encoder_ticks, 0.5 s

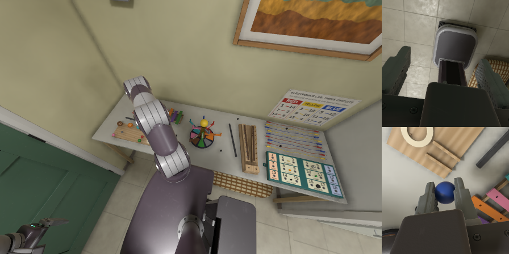R joints 45 46 36 72 2 25 -93, 364 -491 128, 1 0 -100, 73 -69 1, 26. L joints -5 22 13 110 0 34 4, 423 159 312, 0 0 -100, 0 -100 0, 94. Torso joints 841. Base. Head -75 58. Camera -39 -68 923, 14 -51 -85, -97 -26 0
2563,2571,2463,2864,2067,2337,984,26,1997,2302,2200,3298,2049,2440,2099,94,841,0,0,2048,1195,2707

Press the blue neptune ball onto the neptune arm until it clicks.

2784,2559,2470,2879,2055,2328,771,0,1997,2303,2200,3298,2048,2440,2099,94,841,0,0,2048,1196,2707
